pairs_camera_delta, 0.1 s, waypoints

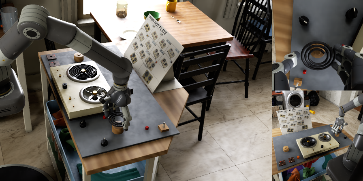R -81 125 1674, -8 80 60, -54 -54 65, 103, tips 0 -64 176, 30 54 178, 0 63 178, -30 56 178. Base. Camera 2050, 8 -80 -59

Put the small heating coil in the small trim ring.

position x=-4 y=-11 z=-2 rotation rx=-0.1 ry=+0.6 rz=+0.4 grip=-15 thumb thumb_x=+0 thumb_y=+28 thumb_z=-2 index index_x=+0 index_y=-16 index_z=-1 middle middle_x=+0 middle_y=-16 middle_z=+0 ring ring_x=+0 ring_y=-16 ring_z=-1 | base forward=+0 left=+0 turn_left=+0.0
